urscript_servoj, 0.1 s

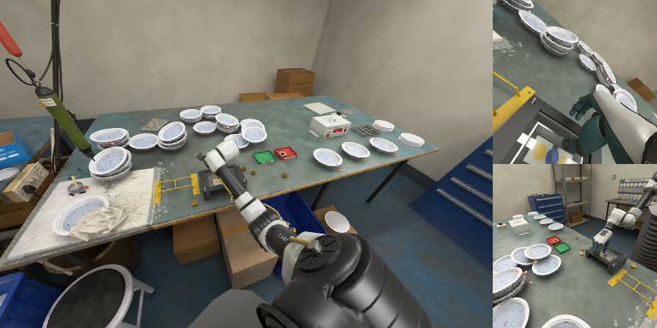R joints 32 21 85 4 -73 22, 599 -422 86, 8 -4 -100, 90 -42 9, 41, tips 15 14 125, 24 70 125, 6 70 126, -10 41 66, -21 39 59. Torso joints 296. Base. Head -45 38. Camera 90 -66 643, 51 -56 -66, -70 -71 5
servoj([0.5577, 0.3711, 1.4836, 0.0783, -1.2820, 0.3803])
rq_move(145)
set_thumb([0.015, 0.014, 0.125])
set_index([0.024, 0.070, 0.125])
set_middle([0.006, 0.070, 0.126])
set_ring([-0.010, 0.041, 0.066])
set_little([-0.021, 0.039, 0.059])
set_torso([0.296])
set_base([0.000, 0.000, 0.0000])
set_head([-0.7843, 0.6615])

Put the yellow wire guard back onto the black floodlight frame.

servoj([0.5614, 0.3851, 1.5565, 0.1154, -1.4207, 0.3796])
rq_move(169)
set_thumb([0.015, 0.023, 0.124])
set_middle([0.006, 0.071, 0.125])
set_ring([-0.010, 0.041, 0.065])
set_base([0.000, 0.000, -0.0002])
